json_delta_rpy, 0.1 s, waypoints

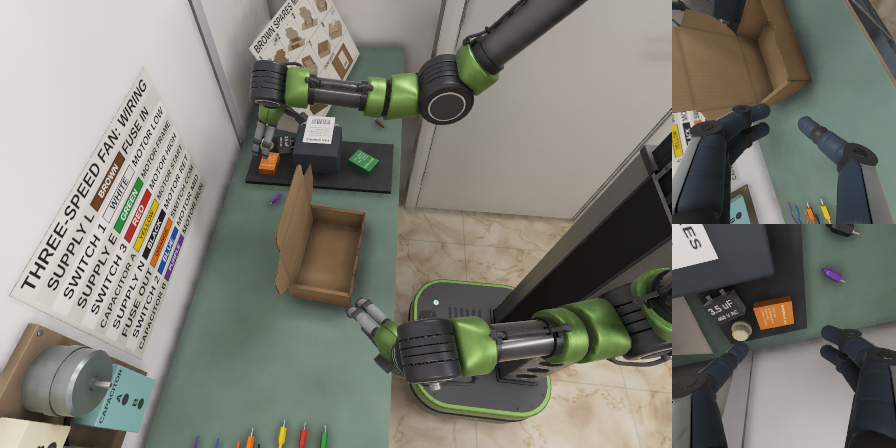R 705 -243 984, 29 6 -96, 9 99 9, 77, tips 0 -48 146, 12 47 146, -12 47 146. L 427 201 988, 55 -55 -63, -47 42 -78, 29, tips 0 24 145, 12 -23 146, -12 -23 147. Base. Camera 425 430 1706, 9 -52 -85, -99 -12 -4

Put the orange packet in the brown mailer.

{"right": {"position": {"x": 12.7, "y": -2.3, "z": -37.6}, "rotation": {"roll": -4.2, "pitch": 5.7, "yaw": 2.7}, "grip": 0.62, "thumb": {"thumb_x": 0.0, "thumb_y": -0.2, "thumb_z": 0.0}, "index": {"index_x": 0.0, "index_y": 0.2, "index_z": 0.0}, "middle": {"middle_x": 0.0, "middle_y": 0.2, "middle_z": 0.0}}, "left": {"position": {"x": 0.1, "y": -0.1, "z": 0.1}, "index": {"index_x": 0.0, "index_y": -0.1, "index_z": -0.1}, "middle": {"middle_x": 0.0, "middle_y": -0.1, "middle_z": 0.0}}, "base": {"forward": 0.3, "left": -0.7, "turn_left": 0.0}}
